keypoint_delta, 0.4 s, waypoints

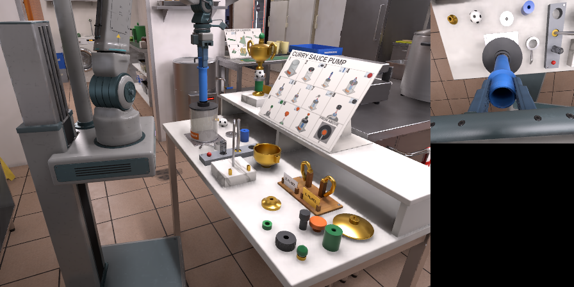R -52 192 1230, 0 100 0, 41 0 -91, 35. Base. Camera 527, 0 41 91, 100 0 0

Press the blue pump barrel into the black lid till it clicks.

R500587500505500491497500509 B500500500
